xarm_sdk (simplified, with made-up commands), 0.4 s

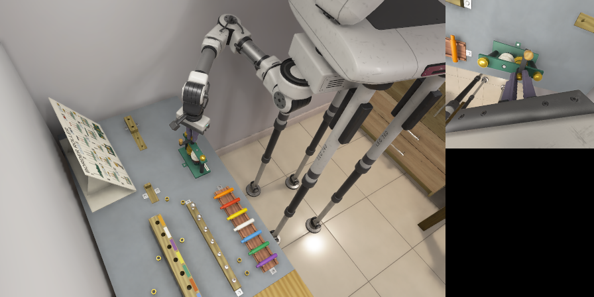R 577 -37 138, 0 0 -100, 68 -73 0, 12. Base. Camera 761 652 1056, -25 -54 -81, -95 29 10
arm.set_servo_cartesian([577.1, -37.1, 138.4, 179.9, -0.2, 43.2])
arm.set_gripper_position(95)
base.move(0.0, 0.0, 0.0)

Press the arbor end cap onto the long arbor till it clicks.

arm.set_servo_cartesian([576.7, -37.2, 140.9, 180.0, -0.1, 43.2])
arm.set_gripper_position(2)
